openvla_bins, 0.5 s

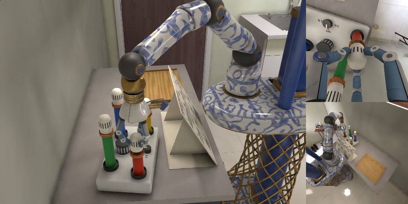R -52 119 872, 2 86 51, -33 49 -81, 32, tips 0 -24 146, 20 12 146, -22 13 146. Base. Camera 1552, -3 -86 -51

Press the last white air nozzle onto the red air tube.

129 144 137 128 128 128 31 128 135 122 121 123 119 135 124 121 128 128 128
